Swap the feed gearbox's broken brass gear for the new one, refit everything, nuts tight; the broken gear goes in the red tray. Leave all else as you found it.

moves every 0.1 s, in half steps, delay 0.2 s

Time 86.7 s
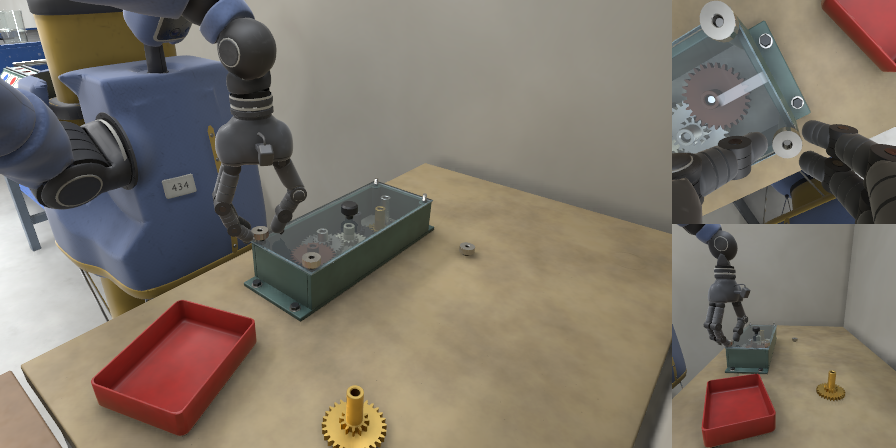C529 R469590412500600500402500480029t500474676i515525678m485525678e374481358

R500498500499600498500
R498498501499600498500e495512489
R498498501500600500500
R499498502498598501500e502506493
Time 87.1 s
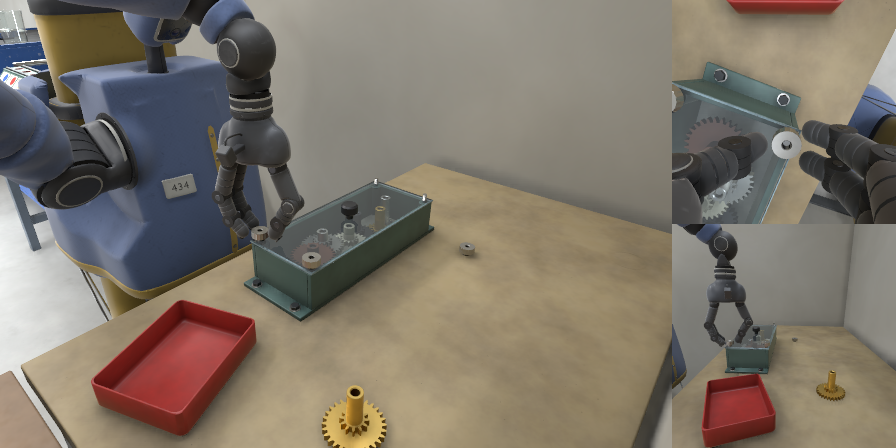C529 R469590411501600500413500550029t500474676i515525678m485525678e374482356

R499498502498598501500
R497498503500598500500e498508492
R497498503500598500500
R497496503500600500500e497510490
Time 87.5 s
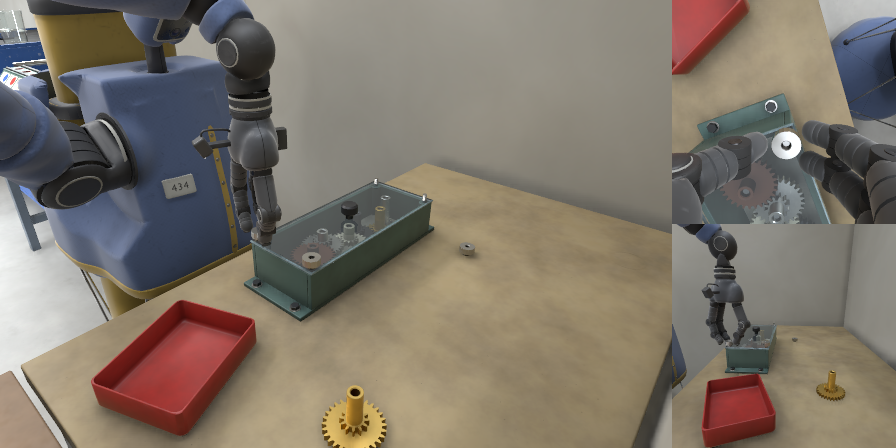C529 R468590411500600500467500594029t500474676i515525678m485525678e375483355

R499498502500600500500
R499498502498598501500e498508492
R499498502498598501500
R497498505499598498500e498508492
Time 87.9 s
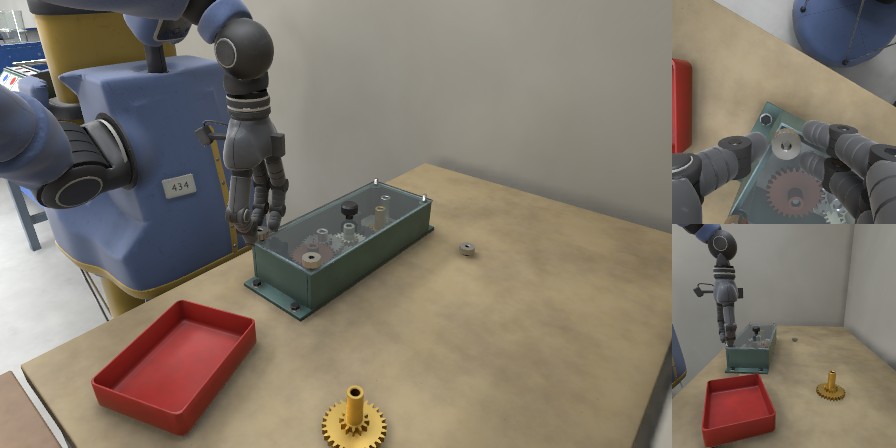C529 R468590411500600500538500592029t500474676i515525678m485525678e375485353

R497498505499600498500t500505500i500494500m500494500
R497500505500600500500e500508492
R500500506500596500500t500505500i500494500m500494500
R501500504500568500500t500505500i500498499m500500499
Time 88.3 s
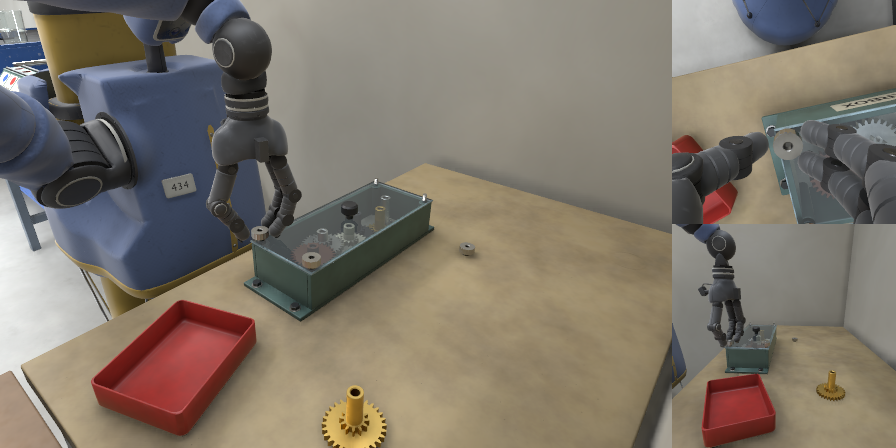C529 R467590411500600500589500545025t500476677i515523678m485523678e375486352

Rt500503499i500497499m500496498
R499498502t500513494i500489496m500487495
Rt500522490i500482493m500480493
R501498502498498501500t500526487i500478491m500476491
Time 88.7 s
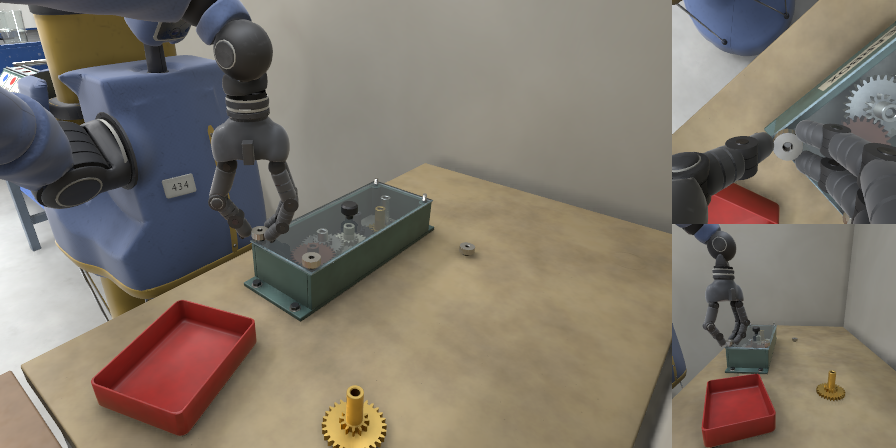C529 R467590411500600501600500507019t500479677i515520678m485522678e376487351

R501496502500468500500t500520491i500483493m500482493e495498503
R501496502500430500500t500514494i500488495m500487495
R500496500500406500500t500512495i500490496m500489496e492498502
R502496499500400500500
R502496501500400500500t500512496i500490497m500489497e493496504
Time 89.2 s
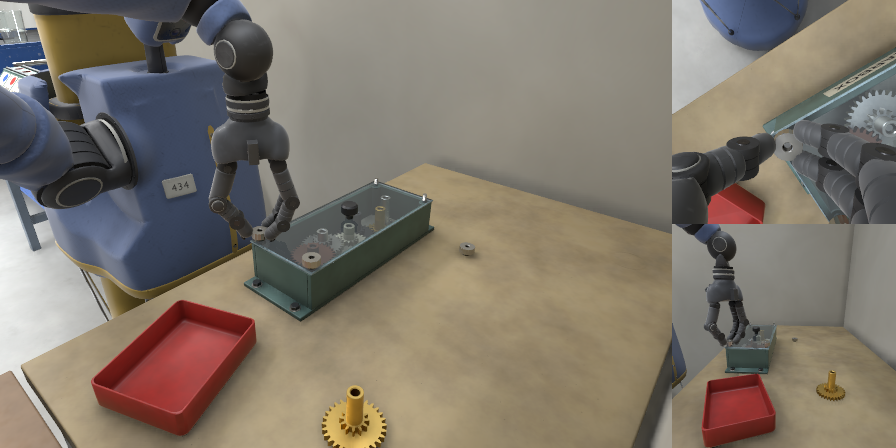C529 R467590411500600500595500531015t500481676i515518678m485519678e376487352

R502498501500400500500t500511496i500491497m500490497
R502496501500400500500m500491497e495494505
R502498501500400500500t500511496i500492497
R503498503500400500500t500510496e495494505
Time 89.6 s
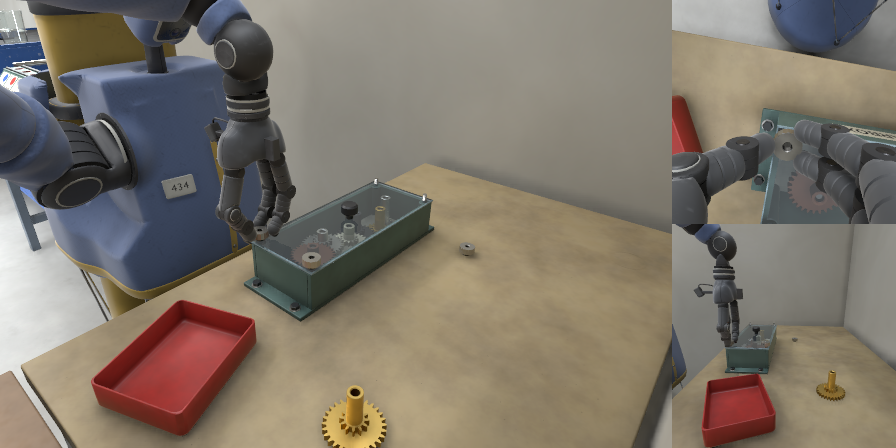C529 R468590411500600500551500586016t500480676i515518678m485519678e375486353

R503498503500402500500
R503496505500400500500m500492497e497496505
R503498505501400502500
R503498505501400502500e497494505
